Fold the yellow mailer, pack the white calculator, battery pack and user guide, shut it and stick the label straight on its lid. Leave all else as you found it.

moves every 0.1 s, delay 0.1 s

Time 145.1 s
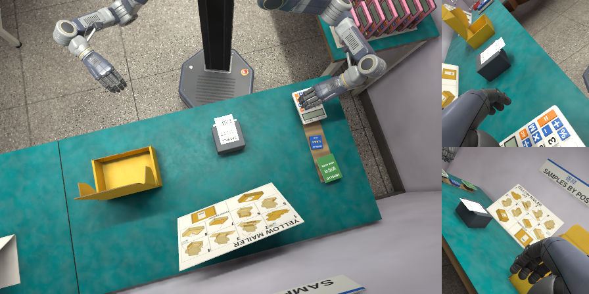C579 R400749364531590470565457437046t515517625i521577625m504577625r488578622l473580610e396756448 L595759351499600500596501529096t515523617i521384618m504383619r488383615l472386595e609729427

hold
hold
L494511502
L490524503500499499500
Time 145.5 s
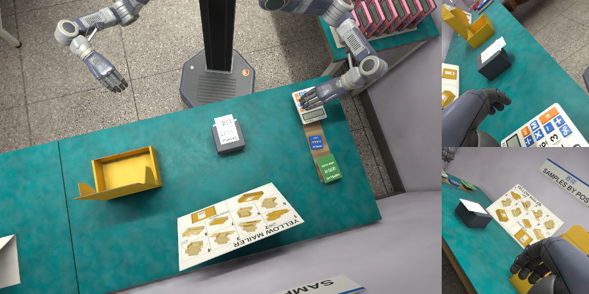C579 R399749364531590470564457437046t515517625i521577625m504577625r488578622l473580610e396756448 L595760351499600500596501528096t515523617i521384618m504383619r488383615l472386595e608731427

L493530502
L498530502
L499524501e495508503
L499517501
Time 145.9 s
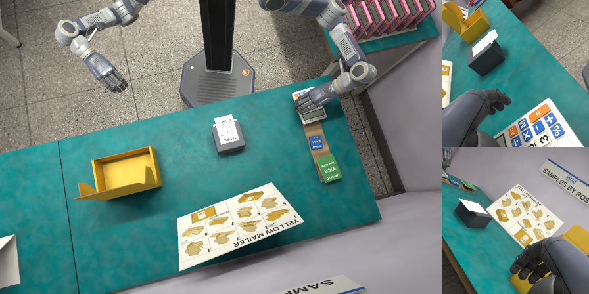C579 R400749364531590470564457437046t515517625i521577625m504577625r488578622l473580610e396756448 L592771352500600500596500529096t515523617i521384618m504383619r488383615l472386595e605736428

L500514501
L500513501
L500508501
hold
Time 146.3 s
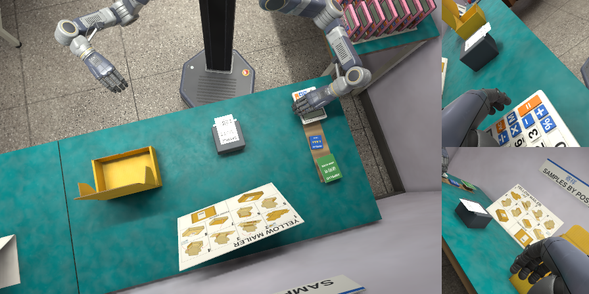C579 R400749364531590470564457437046t515517625i521577625m504577625r488578622l473580610e396756448 L592778352500600500596500529096t515523617i521384618m504383619r488383615l472386595e603738429

hold
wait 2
L500499501
L500498500
hold
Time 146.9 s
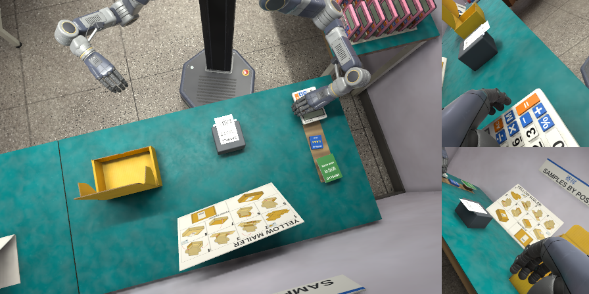C579 R400749364531590470564457437046t515517625i521577625m504577625r488578622l473580610e396756448 L592779352500600500596500529096t515523617i521384618m504383619r488383615l472386595e603739429

L500499501
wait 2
Lt500492505i500507505m500508505r500509505l500508506
Lt500488506i500511506m500512506r500512506l500511508
Li500513506m500512505r500512505l500510507
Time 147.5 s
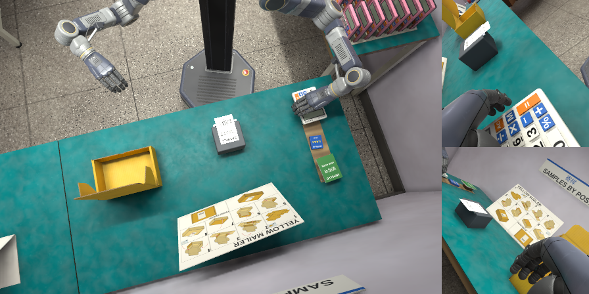C579 R400749364531590470564457437046t515517625i521577625m504577625r488578622l473580610e396756448 L592779352500600500596500529096t515520619i521387620m504387622r488387618l472390598e603738429

Lt500495502i500507503m500505502r500504502
Lt500501499i500499500m500498500r500503501
Lt500490502i500503501m499500500
Lt500478504i500510502m500504500
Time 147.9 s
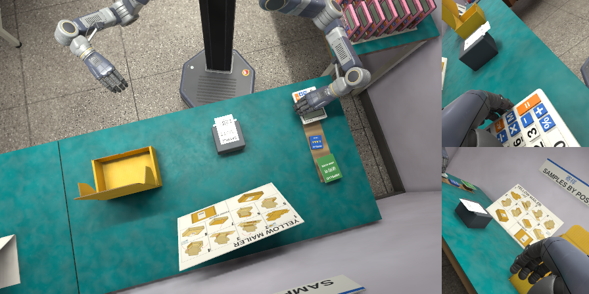C579 R400749364531590470564457437046t515517625i521577625m504577625r488578622l473580610e396756448 L592779352500600500596500529096t515516621i521392623m504393625r488395621l472398603e603738429

Lt500471505i500515504m500508501r500504501
L500493501r500506501
L501480501t500473504i500516505m500509502l500501501
L497470498501497500500
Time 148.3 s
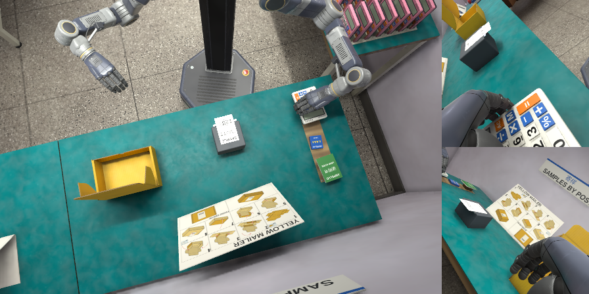C579 R400749364531590470564457437046t515517625i521577625m504577625r488578622l473580610e396756448 L592777352500600500596500529096t515512622i521393623m504394625r488395621l472398603e603738429

L488464494501492500500m500508501e507489498
L480468490500487500500i499516504e505492499
L476478487500483499500
L473486485501481499500
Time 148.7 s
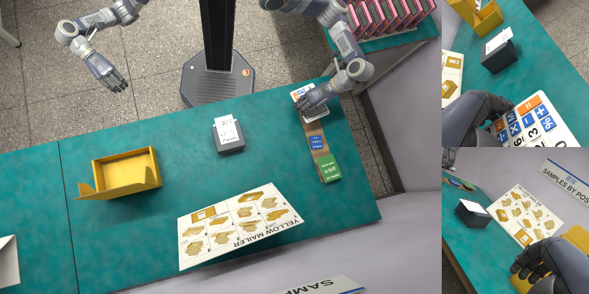C579 R400749364531590470564457437046t515517625i521577625m504577625r488578622l473580610e396756448 L586763348500600501590499543096t515513622i521393624m503395626r487395621l472399604e606734428

L471490485501481500500t499475503i500513503m501506500
L469493486500481500500t499480503i500511503m501505500
L465495486500481500500t498483503i500510503m501505501
L461497486500481500500t497485502i500512504
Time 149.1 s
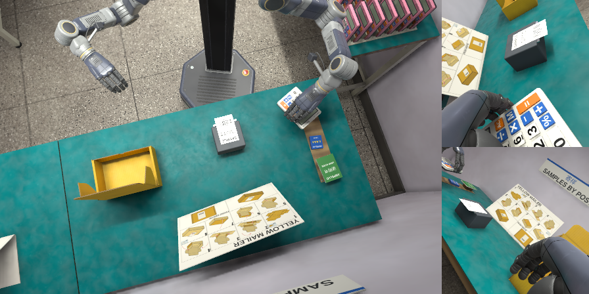C579 R400749364531590470564457437046t515517625i521577625m504577625r488578622l473580610e396756448 L573760341501600502574498567096t516511623i521392623m504393625r487394621l472399604e605736426

L458499487501481500500t497483503i500513504m501507501e498503483
L456499488501481499500i500514504r501507502e499501477
L453499488500481499500t497484503e497503469
L450499487500481500500i499511503m500506501r501506502e493504460
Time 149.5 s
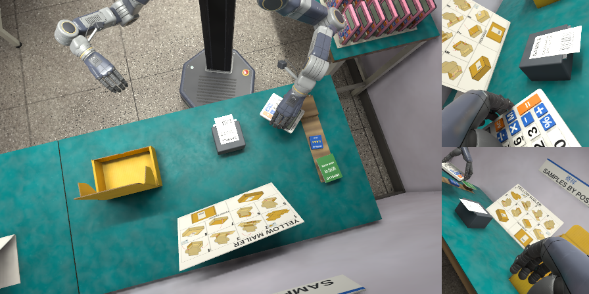C579 R400749364531590470564457437046t515517625i521577625m504577625r488578622l473580610e396756448 L555760335502600504552496585096t515513622i521393624m504394625r488395621l472399604e604738418

L449499486500481500500e488503450
L448500486500481500500t499484503i499508503m500504501r500504501e482502444
L447500486500482500500e475500441
L447499487500484500500e468497441
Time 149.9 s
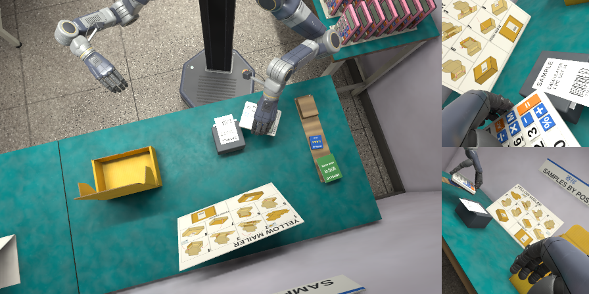C579 R400749364531590470564457437046t515517625i521577625m504577625r488578622l473580610e396756448 L532760329501600505527495596096t515513622i521392623m504394625r488394622l472399604e599739397

L447500487500486500500t499486502i500511503e461495444
L446500488500488500500t499487502i500511503e456494448
L446500488500490500500t498488502e453493454
L458500492500493500500e462494469
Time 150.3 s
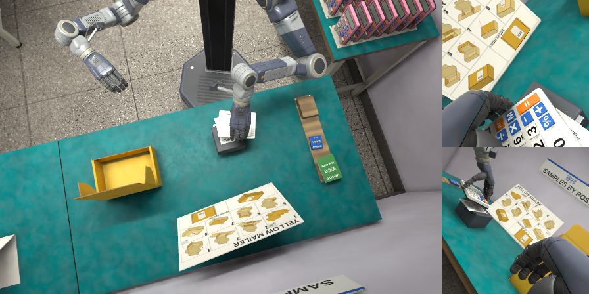C579 R399749364531590470564457437046t515517625i521577625m504577625r488578622l473580610e396756448 L505760322501600506505494600096t516512623i521392623m504393625r488394621l472399604e577736368

L480499497
Lt497486502i500511503m500506500
hold
hold
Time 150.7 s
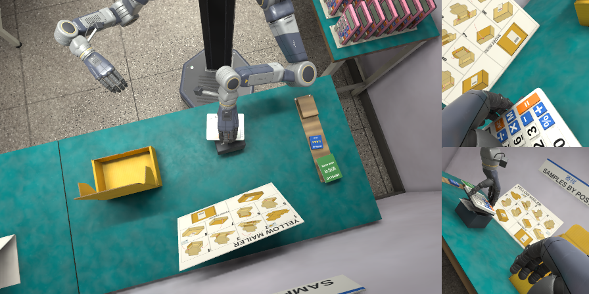C579 R399749364531590470564457437046t515517625i521577625m504577625r488578622l473580610e396756448 L500760321500600506502494600096t516512623i521392623m504393625r488394621l472399604e572735364

Lt497484502i500513504m501507501r501506502
Lt497483502
L501500501t497482502i500514504m500508501
Lt497483502
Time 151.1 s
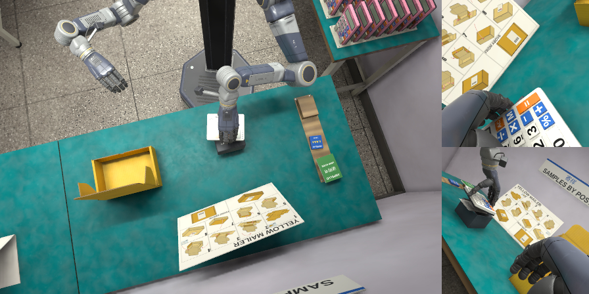C579 R399749364531590470564457437046t515517625i521577625m504577625r488578622l473580610e396756448 L500760321500600505502495600096t515511623i521391623m504393625r488393622l472399604e572735364

Lt497485502
hold
hold
B501498500
B504490500
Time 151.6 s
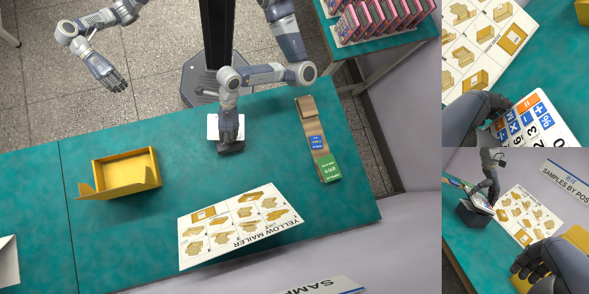C579 R399749364531590470564457437046t515517625i521577625m504577625r488578622l473580610e396756448 L500760321500600505502495600096t515511623i521392623m504393625r488393622l472399604e572736364

B508479500
B512468500
B516458500
B519450500
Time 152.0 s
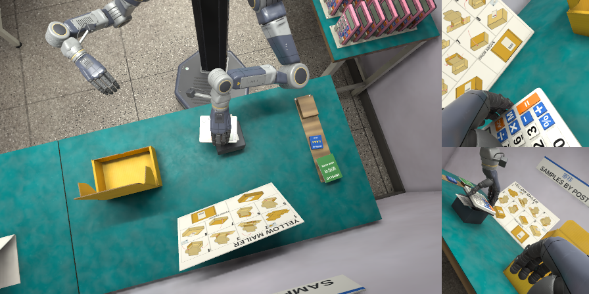C579 R389748361530590470564457437046t515517625i521577625m504577625r488578622l473580610e388756445 L490760319500600505502495600096t515511623i521392623m504393625r488393622l472399604e564736362

B520444501
B521441501
B522440500
B522441500
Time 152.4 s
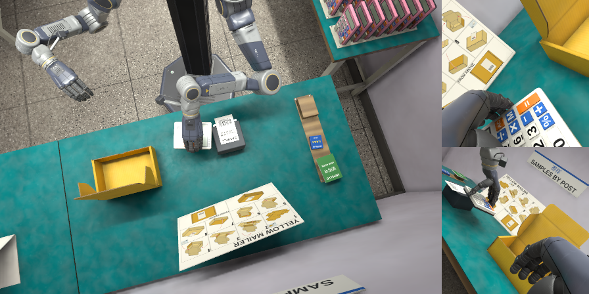C579 R363749355531590470565457437046t515517625i521577625m504577625r488578622l473580610e363756439 L464760312500600505502495600096t515511623i521392623m504393625r488393622l472399604e539736357

B521444501
B519450501
B516457500
B512465500
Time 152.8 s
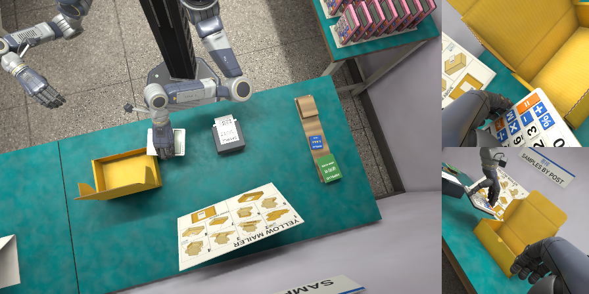C579 R336749348531590470564457437046t515517625i521577625m504577625r488578622l473580610e333756432 L437760305501600506502494600096t515511623i521392623m504393625r488393622l472399604e509736349

B509475500
B505487500
hold
hold
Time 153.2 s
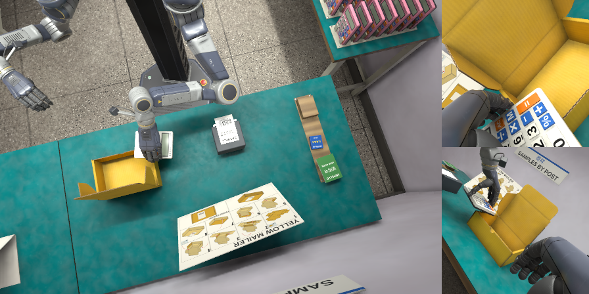C579 R328749346531590470564457437046t515517625i521577625m504577625r488578622l473580610e326756430 L429760304501600506502494600096t515511623i521392623m504393625r488393622l472399604e502736348

hold
hold
hold
hold
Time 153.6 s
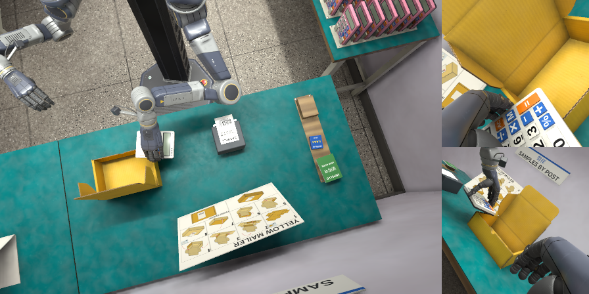C579 R330749347531590470565457437046t515517625i521577625m504577625r488578622l473580610e326756430 L431760304500600506502494600096t515511623i521392623m504393625r488393622l472399604e502736347

hold
hold
L479499493498494500500
L457500483497488500500t498486502i499515504
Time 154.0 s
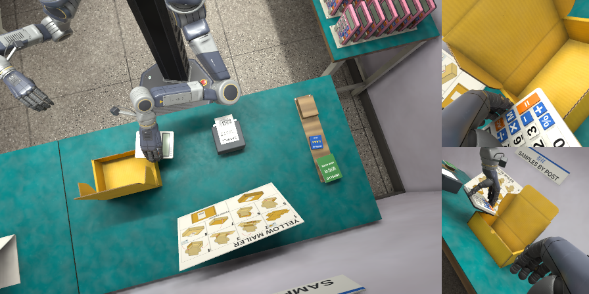C579 R329749347531590470565457437046t515517625i521577625m504577625r488578622l473580610e326756430 L430760303500600505501495600096t515511623i521392623m504393625r488393622l472399604e502735347

L449501477497487500500e445487474
L452502473497488500500e447484479
L458504468497490500500e451484485
L464507465498493500500e456486491
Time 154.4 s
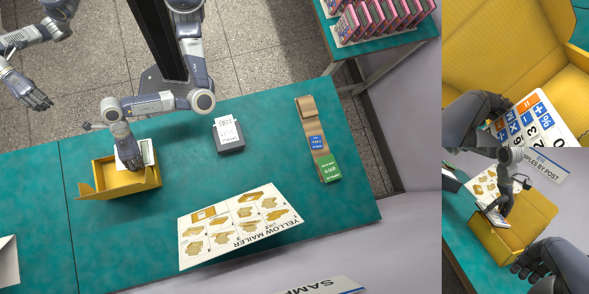C579 R329749346531590470565457437046t515517625i521577625m504577625r488578622l473580610e326756430 L408762292500600501482499598096t515511623i521392623m504393625r488394622l472399604e480731337

L476516467e469492496
L488525473e482500501
L497533484e492508505
L500537494e497512507
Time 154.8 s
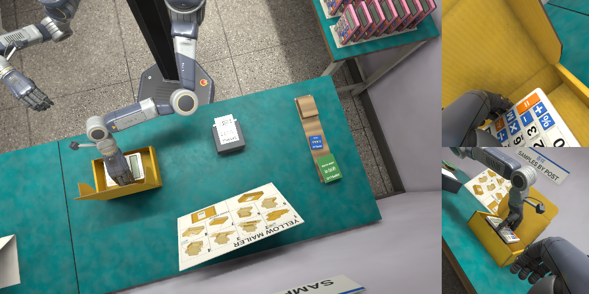C579 R329749346531590470565457437046t515517625i521577625m504577625r488578622l473580610e326756430 L398772279501600501478499597096t515511623i521392623m504393625r488394622l472399604e465728336

L501531500e499512506
L502522501e500509504
L502516501e499506503
L501513501
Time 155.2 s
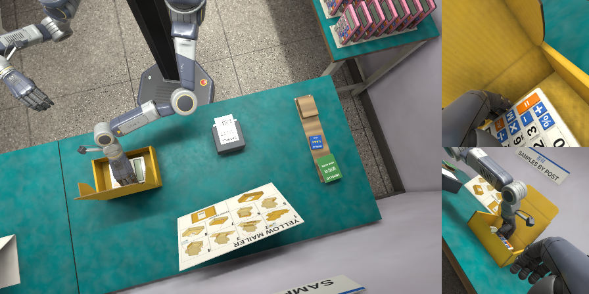C579 R329749347531590470565457437046t515517625i521577625m504577625r488578622l473580610e326756430 L398783278500600500478500598096t515511623i521392623m504393625r488394622l472399604e465732338

L501507501
hold
hold
hold
L501499501
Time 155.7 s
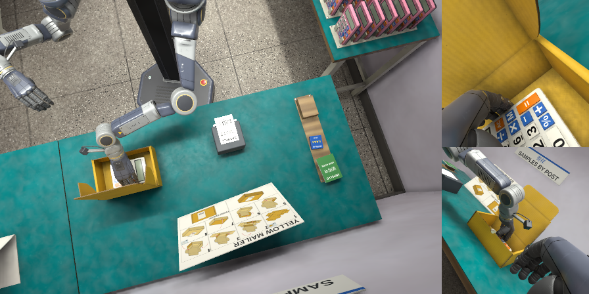C579 R329749347531590470565457437046t515517625i521577625m504577625r488578622l473580610e326756430 L398785278500600500478500598096t515512623i521392623m504393625r488394622l472399604e465733338

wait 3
L501500501t498492502i500509503m501505501r500504501
L501501501t500499500i500502500m500501500r500501500
Lt500501500i500499499m500499499r500499499l500499499
Lt500501500i500497498m500497498r500497498l500497498
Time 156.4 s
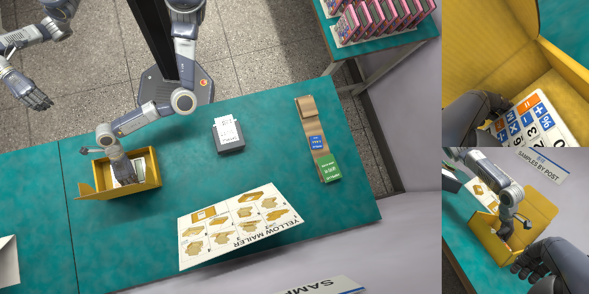C579 R329749347531590470565457437046t515517625i521577625m504577625r488578622l473580610e326756430 L398785278500600500478500598096t515514622i521392623m504393625r488393621l472399604e464733338

Lt500502500i500496498m500496498r500496498l500496497
L501500501t500504499i500494497m500494497r500494497l500494496
Lt500506497i500496498m500496498r500497498
Lt500504498i500501500m500500501r500499500
